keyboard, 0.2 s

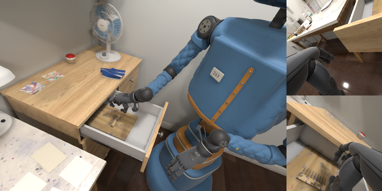R -55 609 595, -21 97 8, -89 -23 40, 22, tips 17 20 108, 26 73 109, 6 44 75, -13 40 66. L 268 627 294, 0 100 0, 91 0 42, 96, tips 17 13 122, 29 -106 123, 6 -107 125, -18 -107 121. Camera 1366, 10 63 77, 99 -16 0

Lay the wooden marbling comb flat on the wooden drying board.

R> d3 r41 w9 i2 q4 j4
